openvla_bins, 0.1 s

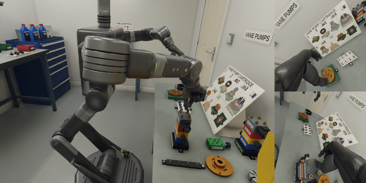R 221 62 708, -3 91 42, 67 -29 68, 8, tips 15 31 124, 15 63 126, 6 44 74, -10 40 66, -22 39 59. L 254 -163 1063, -3 91 41, -99 -8 9, 72, tips 15 -3 125, 23 -90 126, 6 -91 126, -10 -40 66, -22 -39 59. Base. Camera 530, 4 -91 -41

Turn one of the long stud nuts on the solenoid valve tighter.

128 128 128 129 110 120 21 128 128 128 128 128 128 128 128 128 128 128 128 128 128 128 128 128 128 128 128 128 193 128 128 128 128 128 128 128 128 128 128 128 128 128 128 128 128 128 128
